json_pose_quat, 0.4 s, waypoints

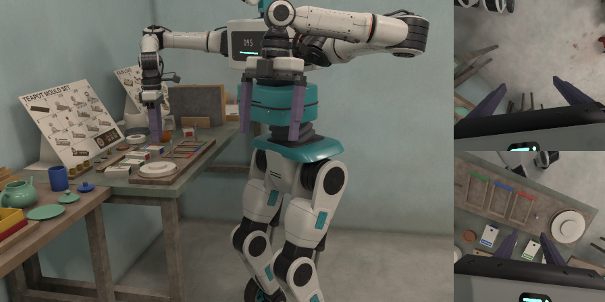R 406 -206 101, 1 1 -100, 59 81 1, 59. L 405 421 233, 20 5 -98, -26 97 0, 128. Base. Camera 1024 1227 496, -51 -81 -29, -84 55 -6
{"right": {"position": [0.406, -0.206, 0.101], "rotation": [0.002, 0.311, 0.951, 0.004], "gripper": 0.059}, "left": {"position": [0.405, 0.421, 0.233], "rotation": [0.105, -0.129, 0.986, 0.014], "gripper": 0.128}, "base": [0.000, 0.000, 0.000]}

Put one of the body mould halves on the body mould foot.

{"right": {"position": [0.351, -0.314, 0.113], "rotation": [0.002, 0.539, 0.842, 0.003], "gripper": 0.050}, "left": {"rotation": [0.105, -0.129, 0.986, 0.015]}}
